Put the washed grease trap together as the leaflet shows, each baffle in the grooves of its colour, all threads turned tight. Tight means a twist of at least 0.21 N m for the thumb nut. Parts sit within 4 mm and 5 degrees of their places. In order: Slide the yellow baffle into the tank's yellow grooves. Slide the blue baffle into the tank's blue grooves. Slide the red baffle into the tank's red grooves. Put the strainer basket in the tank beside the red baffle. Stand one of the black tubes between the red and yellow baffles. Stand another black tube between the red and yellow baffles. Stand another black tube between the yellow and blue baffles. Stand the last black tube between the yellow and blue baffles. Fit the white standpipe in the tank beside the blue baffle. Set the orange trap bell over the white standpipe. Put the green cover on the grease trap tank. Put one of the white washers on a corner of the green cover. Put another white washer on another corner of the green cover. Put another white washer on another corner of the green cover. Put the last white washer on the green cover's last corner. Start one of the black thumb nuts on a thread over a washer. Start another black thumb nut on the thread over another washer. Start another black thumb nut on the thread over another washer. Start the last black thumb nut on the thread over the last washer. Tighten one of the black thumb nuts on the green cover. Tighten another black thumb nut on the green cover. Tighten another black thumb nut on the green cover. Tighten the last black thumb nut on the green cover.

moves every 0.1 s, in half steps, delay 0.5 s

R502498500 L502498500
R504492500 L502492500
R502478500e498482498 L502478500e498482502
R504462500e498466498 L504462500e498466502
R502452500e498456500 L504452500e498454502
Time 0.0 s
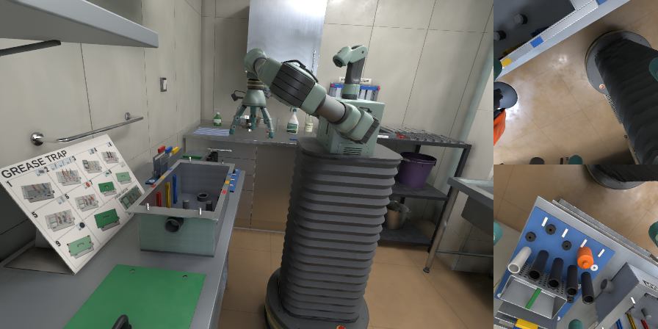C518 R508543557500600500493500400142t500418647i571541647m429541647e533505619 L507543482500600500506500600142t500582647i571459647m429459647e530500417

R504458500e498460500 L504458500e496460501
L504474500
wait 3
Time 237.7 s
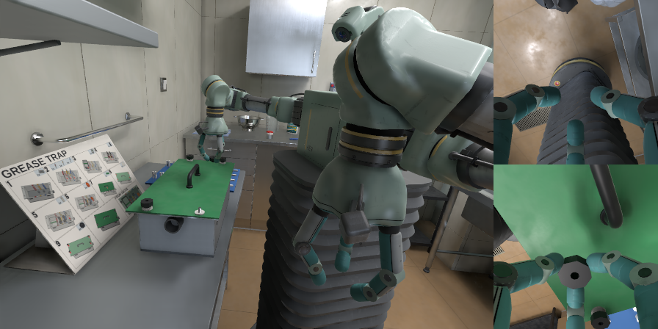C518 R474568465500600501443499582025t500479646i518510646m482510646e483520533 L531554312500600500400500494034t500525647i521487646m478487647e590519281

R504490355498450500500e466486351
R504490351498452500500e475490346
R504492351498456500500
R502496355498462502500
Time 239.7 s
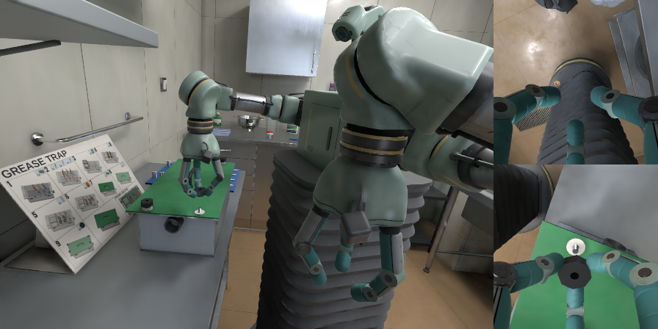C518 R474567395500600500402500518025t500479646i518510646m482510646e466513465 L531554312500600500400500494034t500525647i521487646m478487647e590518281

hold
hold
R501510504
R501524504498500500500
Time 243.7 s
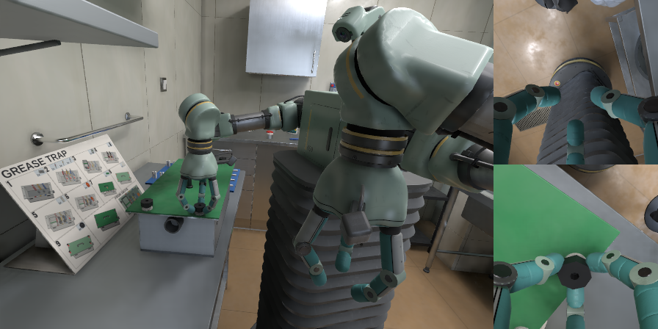C518 R474579395500600501500501400025t500479646i518509646m482510646e468540462 L531554312500600500400500494034t500525647i521487646m478487647e590519281

R501476504t500498500i502501500m498501500e494464501 L433496554500470500500
R503458504t500497500i503501500m497502500e492448503 L407504569500454500500i501500500
R509440509498496502500t500494500i506503500m495503500e492438503 L388516577500436500500
R516428518498488500500t500493500i507504500m494504500e493436509 L378528578500422500500
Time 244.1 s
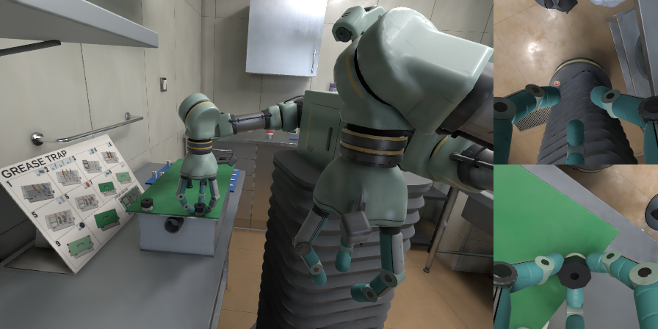C518 R474579395500600501498501400025t500479646i517510646m482509646e468540462 L531554312500600500400500494036t500526647i522487646m478487647e590519281

R529418530498468500500 L370536575500408502500
R539410543500442500500 L368540572500398502500
R551402559500412500500 L366542572500390502500
R559398574500386500500 L364536572500382502500
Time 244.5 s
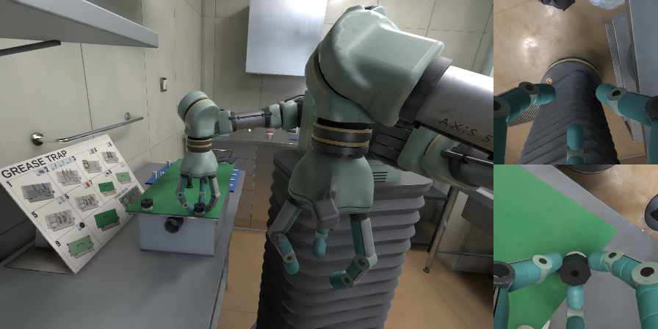C518 R474577395501600501498501400031t500476646i520511646m480511646e467536462 L523553318500600500402500482046t500531647i526484647m474484647e579515281

R560400586498366498500i500501500 L362530572500378502500
R557408594498354498500 L360522573500374502500
R548418599500348498500 L362518576500372502500
R538428601500346498500e515428589 L361514578500372502500
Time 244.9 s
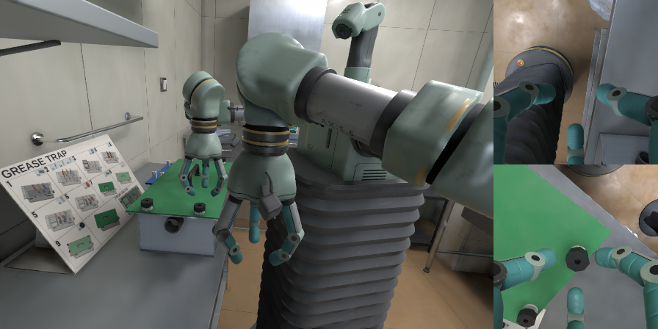C518 R477565398501600500510500401044t500469646i526515646m474515646e466526465 L504558329500600500418500442046t500531647i527485647m473484647e556514285

R523440604500344498500 L363510580500372502500
R509454604500344498500 L367508582500376500500e383514613
R493466606500344498500 L368504587500380500500e391500619
R481480606500344498500 L374502593500386502500e398490626
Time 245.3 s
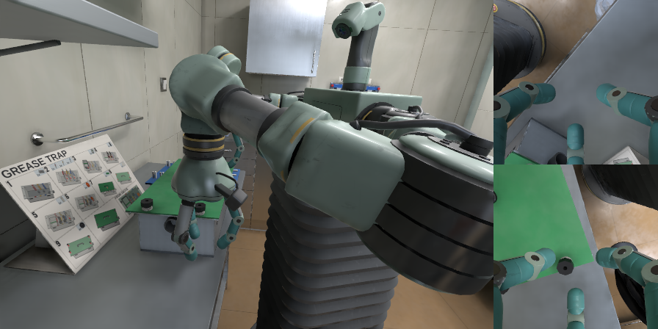C518 R485551410501600500568500426045t500469646i527515647m474515646e465511474 L483564339500600500467500406046t500531647i527485647m473484647e534519294

R473494605500342498500 L383502602500394502500e407494636
R469506603500342498500 L398504610498404502500
R468516599498342500500 L419506617498416502500
R466526597498342500500 L445508618500428502500
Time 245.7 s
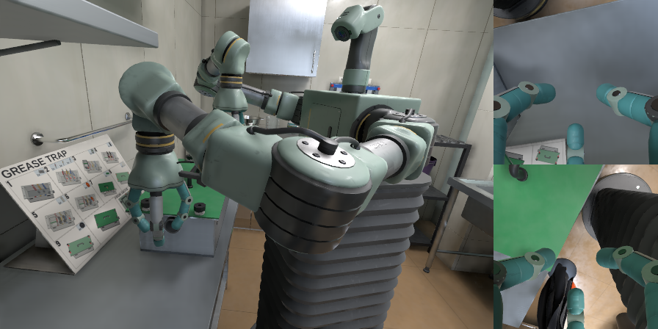C518 R489541425501600501600499498045t500469646i527516647m474515646e468501488 L461566351501600500533500406046t500531647i527485647m473484647e515524309

R468532597498344500500 L472510615500442502500
R472538597500344500500 L492514610500456502500
R478544596500344500500 L512518602
R482550599500342500500 L521522589500486502500
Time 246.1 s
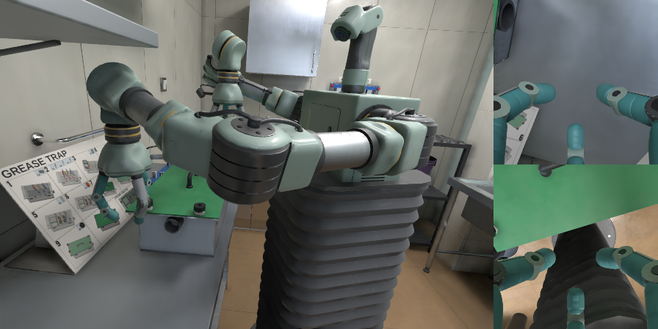C518 R486539441501600501570498572045t500469646i527516647m474515646e474496507 L442567365501600500579500439046t500531647i527485647m473484647e500522328

R487556601500342500500 L524524567
R493560606500344500500 L521524545
R498566611500346500500
R502570613500354500500
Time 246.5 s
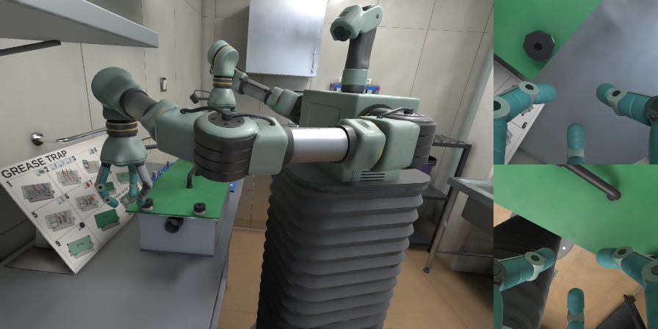C518 R480544456500600501496500600045t500469646i527516647m474515646e482497524 L435569383501600500595499469046t500531647i527485647m473484647e493524346

R508572612500366500500
R511572608500384502500
R513566594500412502500
R512556580500438502500
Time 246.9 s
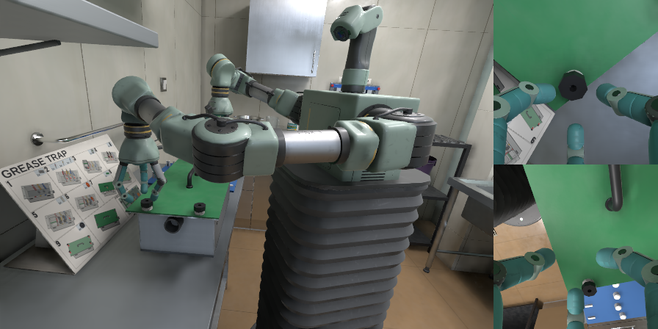C518 R478552471500600500424500565045t500469646i527516647m474515646e492501539 L438572395500600499597500475046t500531647i527485647m473484647e492528352

R511546560
R509534541
R507520523502494500500
hold
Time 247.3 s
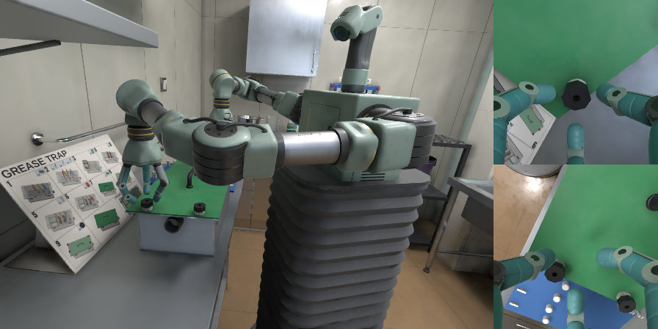C518 R478564489500600500400500499045t500469646i527516647m474515646e506509553 L438574397500600500597500475046t500531647i527485647m473484647e492529352

hold
hold
hold
hold
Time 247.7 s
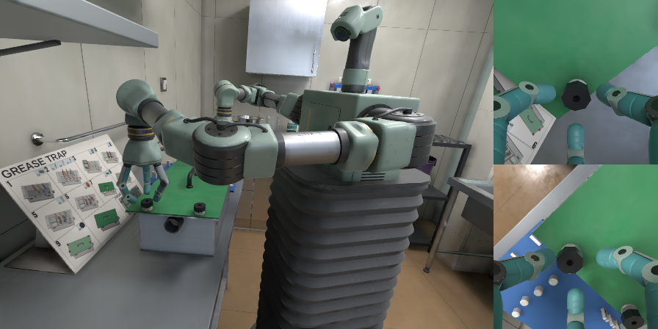C518 R479572500499600499404499473045t500469646i527516647m474515646e516516560 L438574397500600500597500475046t500531647i527485647m473484647e492529352

hold
R502496496 L504498499
R503496494
hold
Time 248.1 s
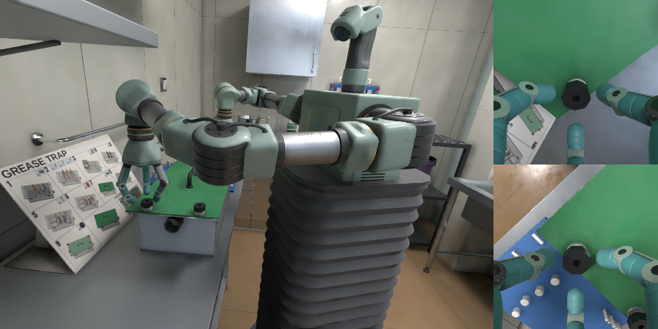C518 R480573501499600500404499472045t500469646i527516647m474515646e517517561 L438574397500600500597500475046t500531647i527485647m473484647e492529352

hold
hold
hold
R502516498t500504500i496497500m504498500 L506514499t500495500i496502500m505503500
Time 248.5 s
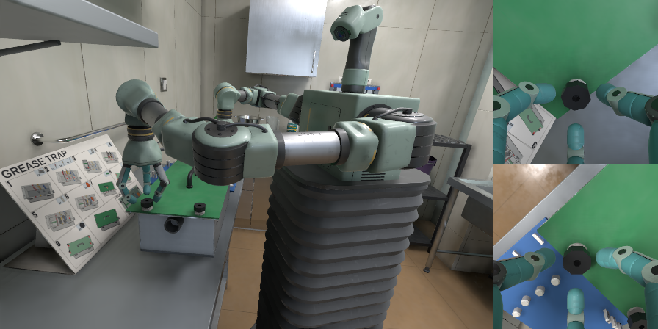C518 R480573501499600500404499472045t500469646i527516647m474515646e517517561 L438574397500600500597500475046t500531647i527485647m473484647e492529352

R502534498 L506530501502500500500
R502534498t500504500i496497500 L506530501t500495500i496502500
R502522498t500504500i496498500m504498500 Lt500495500i496503500m505503500
R502508498500504500500t500504500i496498500m504498500 L504506499500504500500t500495500i496503500m505503500
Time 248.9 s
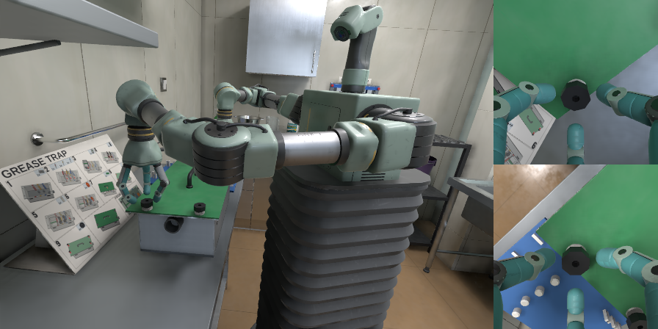C518 R480573501499600500404499472045t500469646i527516647m474515646e517517560 L438574397500600500597500475046t500531647i527485647m473484647e492529352

R504500499500510500500t500504500i496498500m504498500 L504500499500510502500t500495500i496503500m505503500
R504498499500530500500t500504500i496498500m504498500 L504498499500532502500t500495500i496502500m505503500
R502496498500556500500t500505500i496498500m504498500 L504498499500556500500t500501500i495502500m500500499
R502498498500594500500t500501500i499499500m500499500 L502498498500594500500t500495498i494503497m507504496
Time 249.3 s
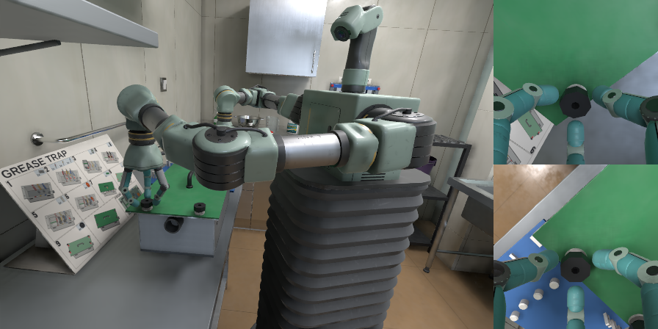C518 R480577501500600500404500472037t500473646i523513647m477513646e517517560 L439577397500600500597500475037t500526647i523486647m478487647e492531352

R502498498500626500500t500507497i489494495m509493495 L502500498500628500500t500488494i485510492m518509491
R502498498500648500500t500514493i480490488m518487489 L502498498500652500500t500485493i482512489m521511489
R502498498500658500500t500520489i474487483m524484484 L504498499500662500500i483511490m520510490
R504496499500662500500t500519490i475488484m523485485 L504498499500666500500e498474504
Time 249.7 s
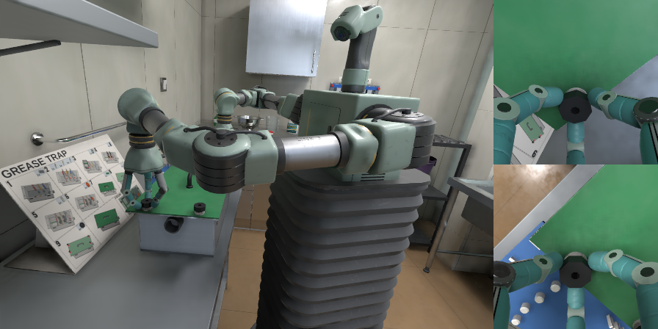C518 R480578501500600500403500477029t500477647i519511647m481512646e517518560 L439578397500600500595500470028t500521647i519489647m481489648e492532351

R504496499500664500500i475489485 L504496499500668500500m519509490
R504496499500666500500 L504496499500670498500
R504496499500666500500 L504496499500670498500t500485493i481512489m522510489
R504496499500666500500i475489486e498500498 L504496499500670500500t500483492i479514487m524511487
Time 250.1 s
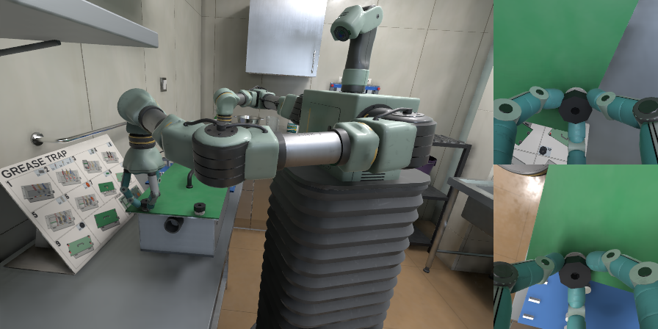C518 R479578501500600500405500532025t500479646i518509646m482511646e517519560 L439578397500600500564500423025t500520646i518489646m482491646e492528351

R504496499500666500500 L504496497502670500500t500481490i476515484m526512484
R504494499500666500500 L504496497502670500500
R504496497500666500500 L504496497500670500500i476515485
R504496497500666500500 L504496497500670500500e499482510
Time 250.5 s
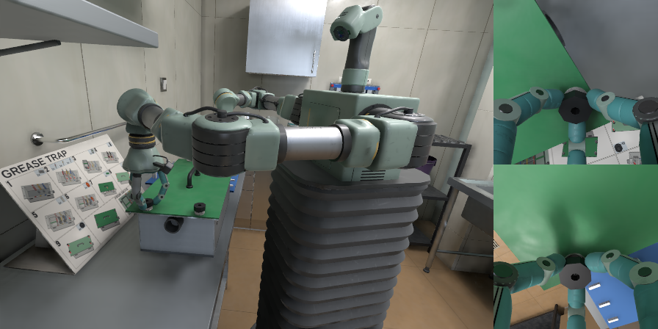C518 R479579501500600500461500592024t500480645i518509646m483511646e516519560 L439578397500600500483500401025t500520646i517489646m482491646e492524350

R504496497500666500500e496500498 L504496497500670500500e499490512
R504496497500664500500t500517491i474490485m523484485 L504496497500670500500
R504494497502664500500 L504496497500670500500
R502496496502664500500 L504496497502670500500
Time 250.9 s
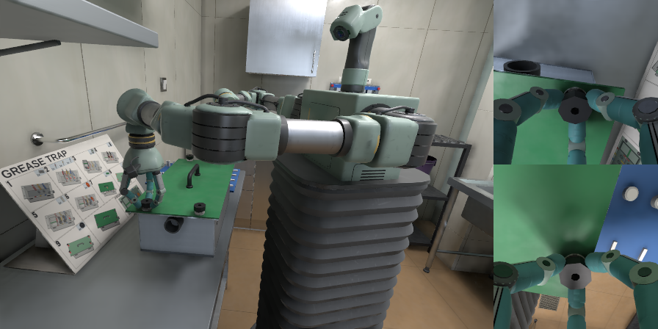C518 R479579501500600500545500589024t500480645i518509646m483511646e517520560 L439578397501600500413501451024t500519646i517489646m482491646e492519350

R502496496500666500500 L504496497502668500500
R502496496500666500500 L502496496502668500500
R502496496500666500500 L502496496500670500500m527511485
R500496496500666500500 L502496496500670500500
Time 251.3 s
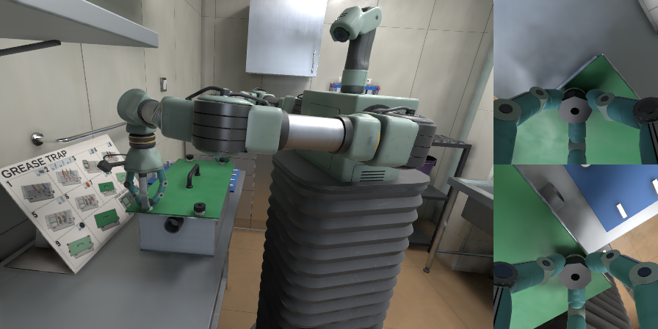C518 R479579501500600499597500524024t500480645i518509646m483511646e517520560 L439579397501600499407501537024t500519646i517489646m482491646e492517350

R500496496500666500500i474491485 L502496496500670500500
R500496496502666500500e495500495 L502498498502670500500
R500496496502664500500 L502498498502670500500
R500496496502664500500 L502496498502670500500
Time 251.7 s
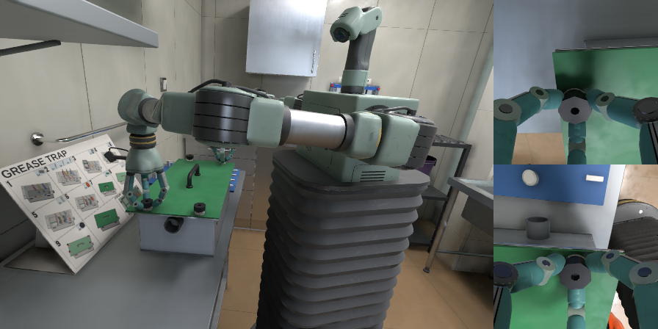C518 R480579501500600500582499442024t500480645i517509646m482511646e517521560 L439579397500600500469500595024t500519646i517489646m482491646e492514351

R500496498500658502500 L502496498500662500500
R500496498500618502500 L502496498500620500500
R500494498500572502500 L502496498500572500500
Lt500487494i483511490m521507489
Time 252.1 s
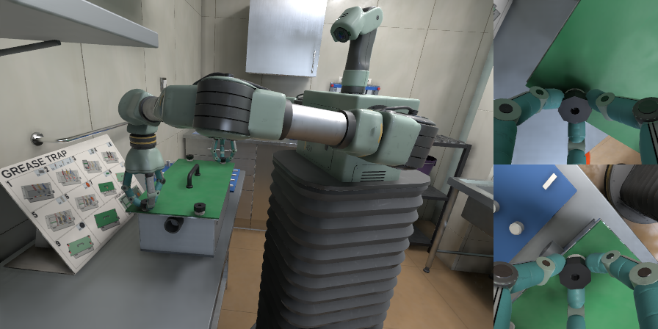C518 R480579501500600500509499400024t500480645i517509646m482511646e517522560 L439579397500600499554501584024t500519646i517489646m482491646e493511351

Lm520507490
hold
Lt500486494i481511489m521508489
Rt500514494i481492490m519488489 Lt500490496i486508493m515506493
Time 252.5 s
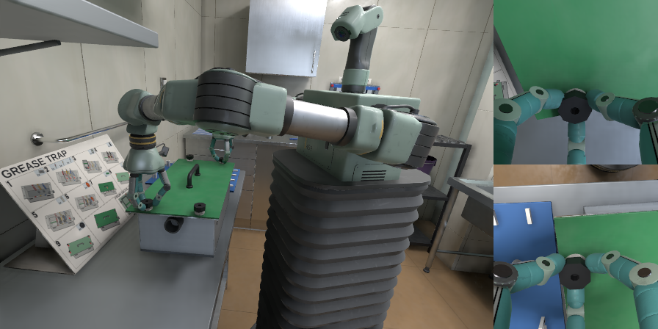C518 R480579501500600500434500425024t500480645i517510646m482510646e516522560 L439579397500600500599500517024t500519646i518489646m482491646e493508352

R500496500500496500500t500505498i493498497m507496497 L504498500500498500500t500497499i495503498m505502498
R500496500500492500500t500499500i501500500m499500500 L504498500500494500500t500501500i501500500m499500500
R502496500500476500500t500498500i502501500m498501500 L504498500500476500500t500502500i502499500m498499500
R502496500500452500500t500497500i502502500m497502500 L504498500500454500500t500503500i503498500m498498500
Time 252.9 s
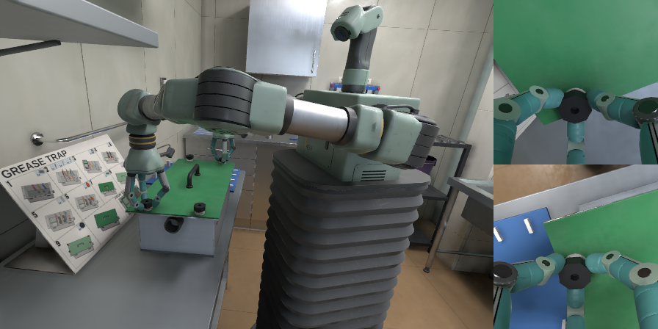C518 R480579500500600500424500435024t500480645i517510646m482510646e516522560 L439579397500600500600500503025t500520646i518489646m483490646e493508352

R502496500500414500500i502502500 L504498500500414500500t500503500i503498500m497498500e498518502
R502496498500378500500e496492498 L504498499500378500500e498516502
R502498498500354500500 L504498497500352500500
R504496497500340500500t500499500i502501500m499501500 L504498497500338502500t500501500m498499500
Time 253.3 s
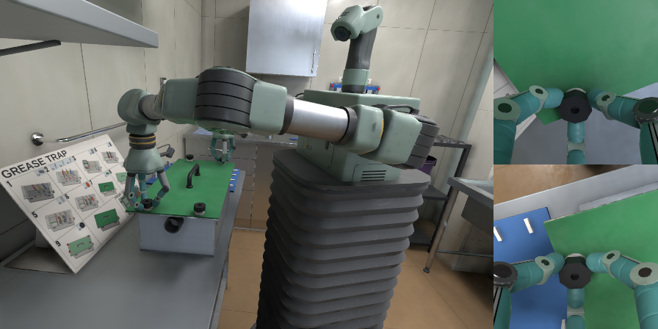C518 R480579500500600500425500434026t500479646i518510646m481511646e516522560 L439578397500600500600500504027t500521646i519489647m481490647e493508352

R504496497500336500500t500498500i502501500 L504496497500334502500t500502500
R504496499500334500500 L504498499500332500500e496524503
R502498498500334500500 L502498498500330500500
R502498498500332500500m499500500 L502498498500330500500i501500500
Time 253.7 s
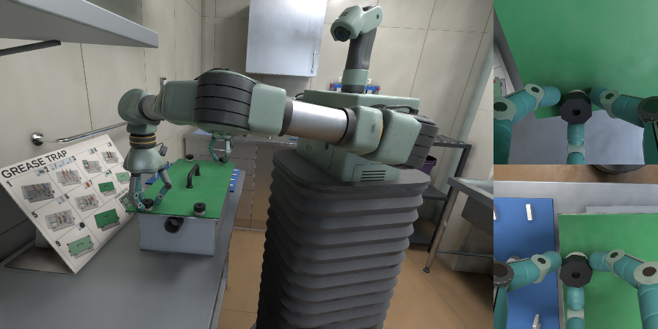C518 R479579501500600500452500412033t500476646i520512646m478512646e517522560 L439579397500600500593500538034t500525646i522487647m479488647e493509352

R502498498500332502500i501500500 L502498498500330500500
R502496498500332502500t500499500 L504498499500330500500
R504496499500334500500 L504496499500330502500
R504496499500334500500e496492498 L504496499498330500500
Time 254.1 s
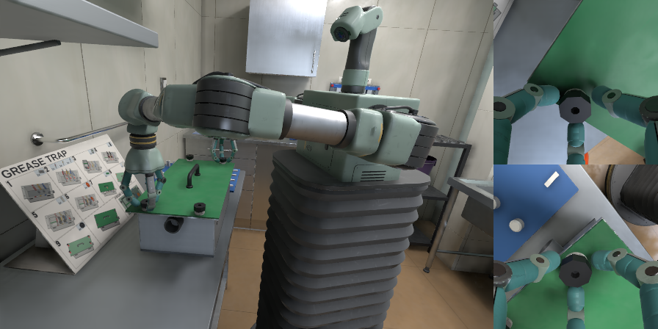C518 R480579501500600500533500406036t500474646i522513646m478513646e517521560 L439579397500600500533500594037t500526646i523487647m477487647e493511351

R504498499500334500500 L504496499498330500500e497528506
R502498498500332500500 L502498498500330500500
R502498498500332500500 L502498498500332500500
R502496498500332500500e496492498 L502498498500332500500
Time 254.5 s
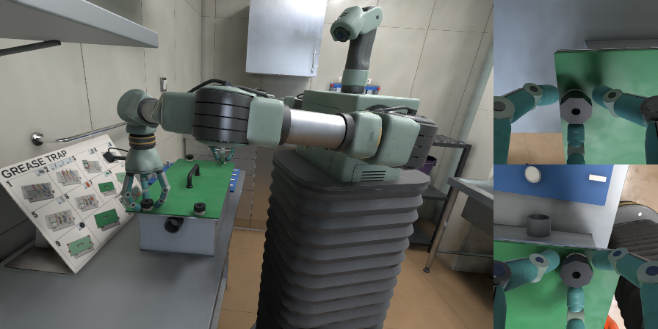C518 R479579501500600500594500465037t500474646i523513646m477513646e517521560 L439579397500600500448500585038t500527646i523487647m477487647e492514351

R502496498500332500500 L502496498500330500500
R502496498500332500500 L504498499500330500500
R502498498500334500500 L504498499498330500500
R502498498500334500500 L504498499498330500500
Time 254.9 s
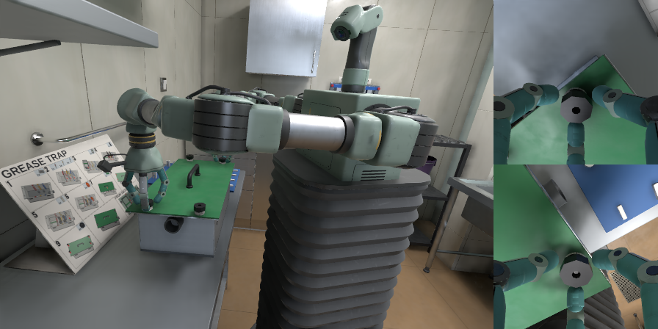C518 R480579501500600500587500549038t500473646i523513646m477513646e516520560 L439578397501600500401501513038t500527646i524487647m477487647e492517350

R502498498500334500500 L504498499500330500500
R502496498500332500500 L504498499500330502500
R504496499500332500500 L504498499500332500500e501536506
R504496499500332500500e500492498 L504496499500332500500
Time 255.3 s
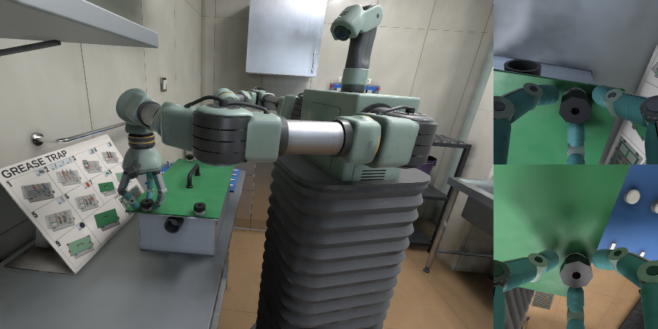C518 R480579501500600500518500598038t500473646i523513646m477513646e516519560 L439578397501600500427501432038t500527646i524487647m477487647e492521350

R504496499500334500500 L502498498500332500500
R502496500500342500500 L504496500500338500500
R502496498500382500500 L504498499500380500500
R502498498500428500500 L504498499500426500500
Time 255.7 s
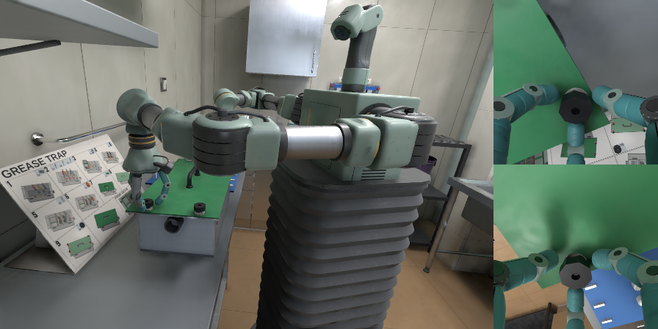C518 R479579501500600500437500578038t500473646i523513646m477513646e516519560 L439579397500600500507500400038t500527646i524487647m477487647e492525350

hold
hold
hold
hold
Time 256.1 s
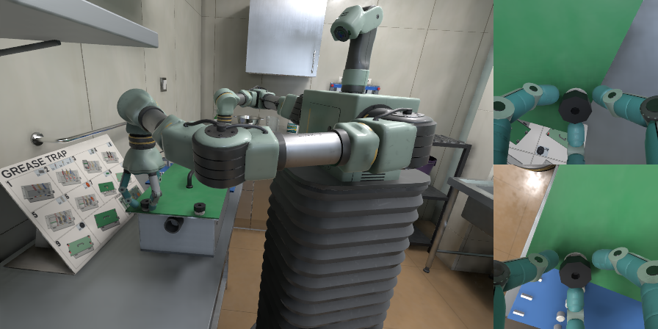C518 R480579501500600500400500502038t500473646i523513646m477513646e517518560 L439579397500600500581500441038t500527646i524487647m477487647e492530351

R502496498500504500500t500503500i497499500m503499500 L502496498500504500500t500496500i496502500m504502500
R502496498500510500500t500504500i496498500m504498500 L502496498500512500500t500495500i495502500m505503500
R502496498500530500500 L502496498500532500500t500495500i495502500m505503500
R504498499500556500500t500504500i496498500m503498500 L504498499500558500500t500495500i495503500m505503500
